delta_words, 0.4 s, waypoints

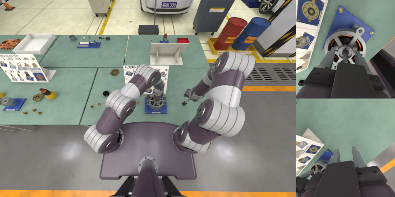R 327 701 388, 15 92 37, 81 10 -58, 41. L 76 800 410, 0 100 -1, 34 0 -94, 64. Base. Head 0 62. Camera 921, 0 88 47, 100 0 0

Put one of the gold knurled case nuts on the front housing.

R right 0 tipaway 0 L left 11 up 23 near 5 tipaway 1 ccw 2 tipright 1 B500500500 E500500
